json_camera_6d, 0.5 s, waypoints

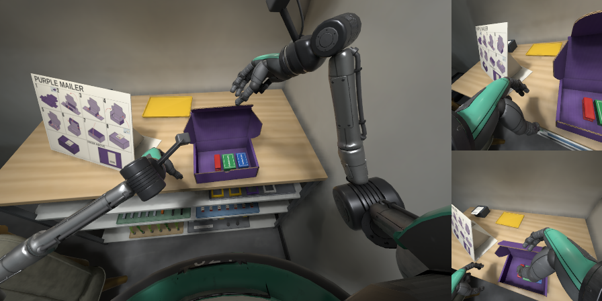R 32 -142 431, -62 59 51, -6 -69 72, 41, tips 15 19 125, 24 75 126, 6 75 125, -10 40 66, -21 39 59. L -170 52 527, 22 37 90, 71 58 -41, 71, tips 15 -4 124, 24 -90 126, 6 -90 125, -10 -40 66, -22 -39 59. Base. Head -7 50. Camera 574, 1 -62 -78
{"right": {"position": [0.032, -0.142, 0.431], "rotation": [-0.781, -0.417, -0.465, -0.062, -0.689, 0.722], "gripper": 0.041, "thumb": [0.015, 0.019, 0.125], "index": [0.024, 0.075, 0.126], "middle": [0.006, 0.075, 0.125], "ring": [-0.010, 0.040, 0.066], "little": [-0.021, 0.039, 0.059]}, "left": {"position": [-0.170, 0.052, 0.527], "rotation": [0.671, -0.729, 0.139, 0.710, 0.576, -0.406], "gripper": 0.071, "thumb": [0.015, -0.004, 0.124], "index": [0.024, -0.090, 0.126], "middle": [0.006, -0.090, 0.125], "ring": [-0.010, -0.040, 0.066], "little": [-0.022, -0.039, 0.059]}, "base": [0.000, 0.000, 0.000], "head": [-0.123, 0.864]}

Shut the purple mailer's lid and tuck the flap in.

{"right": {"position": [0.132, -0.132, 0.526], "rotation": [-0.720, -0.402, -0.566, -0.037, -0.792, 0.609], "gripper": 0.052, "thumb": [0.015, 0.014, 0.125], "index": [0.024, 0.080, 0.126], "middle": [0.006, 0.080, 0.125], "ring": [-0.010, 0.040, 0.066], "little": [-0.021, 0.039, 0.059]}, "left": {"position": [-0.173, -0.073, 0.552], "rotation": [0.716, -0.556, -0.423, 0.295, 0.789, -0.539], "gripper": 0.054, "thumb": [0.015, -0.013, 0.124], "index": [0.024, -0.082, 0.126], "middle": [0.006, -0.080, 0.125], "ring": [-0.010, -0.040, 0.067], "little": [-0.021, -0.039, 0.059]}, "base": [0.000, 0.000, 0.000], "head": [-0.121, 0.864]}
